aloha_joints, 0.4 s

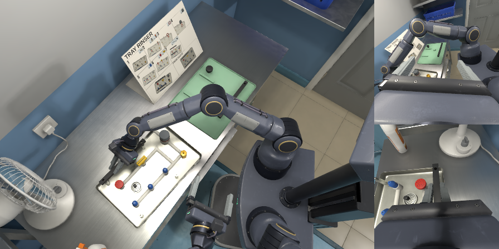R joints -7 65 7 54 23 37 108, 718 45 100, 36 65 -67, 87 -49 0, 17. L joints -16 -4 -18 111 48 85 52, 321 99 376, -9 -94 -34, -92 21 -34, 110. Torso joints 579. Camera 390 261 1217, 6 -39 -92, -98 -20 2
[-0.280, -0.077, -0.320, 1.944, 0.841, 1.489, 0.914, 1.00, -0.120, 1.141, 0.114, 0.947, 0.396, 0.641, 1.881, 0.15, 0.579]

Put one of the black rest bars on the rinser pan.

[-0.280, -0.077, -0.320, 1.944, 0.841, 1.489, 0.914, 1.00, -0.113, 1.156, 0.118, 0.945, 0.399, 0.630, 1.869, 0.00, 0.579]
